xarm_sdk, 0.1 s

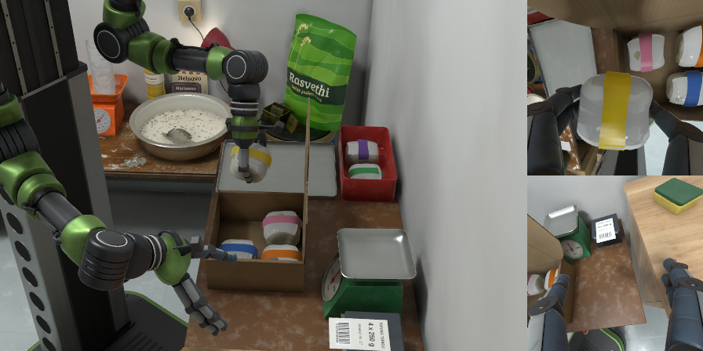R 569 -130 221, 58 45 -67, 50 -85 -14, 126, tips 0 -75 146, 12 74 147, -12 74 147. L 341 242 191, -2 25 -97, 40 -88 -24, 77, tips 0 46 145, 12 -47 146, -12 -48 147. Base. Camera 1142 -751 1098, -49 63 -60, 79 61 0
right.set_servo_cartesian([569.1, -130.1, 221.1, -168.3, -46.6, 22.0])
right.set_gripper_position(850)
right.move_thumb(0.0, -74.9, 145.6)
right.move_index(11.5, 73.7, 146.7)
right.move_middle(-11.5, 73.7, 146.7)
left.set_servo_cartesian([340.5, 241.5, 190.8, -166.1, -4.5, 23.2])
left.set_gripper_position(521)
left.move_thumb(0.0, 46.5, 145.1)
left.move_index(11.5, -47.4, 146.3)
left.move_middle(-11.5, -48.4, 146.7)
base.move(0.0, 0.0, 0.0)

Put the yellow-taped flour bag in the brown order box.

right.set_servo_cartesian([568.8, -130.1, 221.3, -168.3, -46.6, 22.1])
right.move_index(11.5, 73.6, 146.8)
right.move_middle(-11.5, 73.6, 146.8)
left.set_servo_cartesian([347.7, 189.8, 148.6, -168.6, -14.7, 29.6])
left.set_gripper_position(424)
left.move_thumb(0.0, 36.6, 144.7)
left.move_index(11.5, -38.0, 146.2)
left.move_middle(-11.5, -38.9, 146.6)
